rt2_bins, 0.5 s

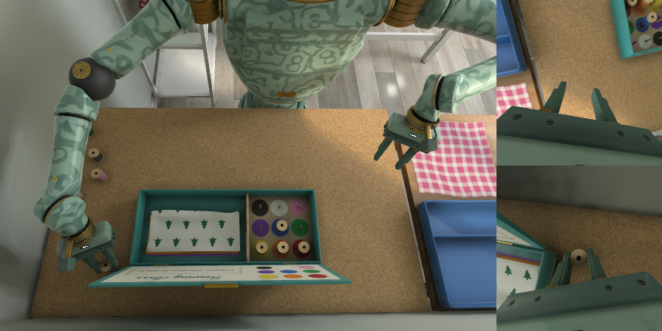R 663 -485 50, 49 18 -85, 38 -93 2, 28. L 411 243 143, 34 -17 -93, -43 -90 1, 48. Base. Camera 706 -149 842, -37 3 -93, 1 100 3

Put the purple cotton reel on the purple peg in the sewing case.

0 108 131 164 128 128 127 202 128 128 128 128 128 128 143 128 128 128
